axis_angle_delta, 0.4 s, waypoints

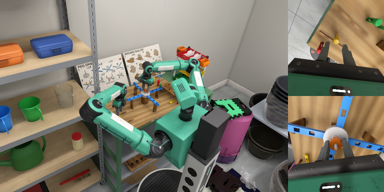R 537 -177 145, 0 -1 -100, 97 24 0, 32. L 493 134 121, 1 -1 -100, 33 -94 2, 34. Base. Camera -418 921 1166, 53 -60 -60, -71 -70 7

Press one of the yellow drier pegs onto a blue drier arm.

right position: 0.0 0.0 -0.1; rotation: 0.00 0.00 -1.00 51.3; gripper: 0.0
left position: 0.0 0.0 0.0
base: 0.0 0.0 0.0
